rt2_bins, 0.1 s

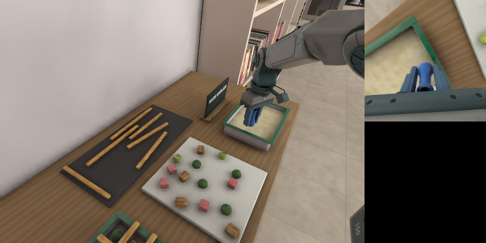R 521 -259 88, 0 0 -100, 50 87 0, 31. Base. Camera 458 387 537, 37 -70 -62, -87 -49 4

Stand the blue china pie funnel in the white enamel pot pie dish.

0 126 109 128 129 128 124 187 128 128 128
